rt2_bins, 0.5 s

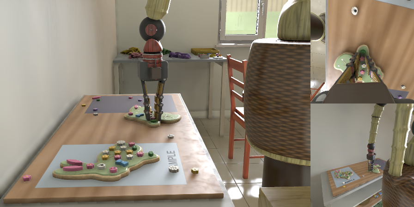R 484 120 45, 0 0 -100, 82 58 0, 19. Base. Camera 118 1092 353, 33 -91 -25, -94 -34 -1

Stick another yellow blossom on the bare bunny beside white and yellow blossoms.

0 125 132 141 128 127 126 204 128 128 128
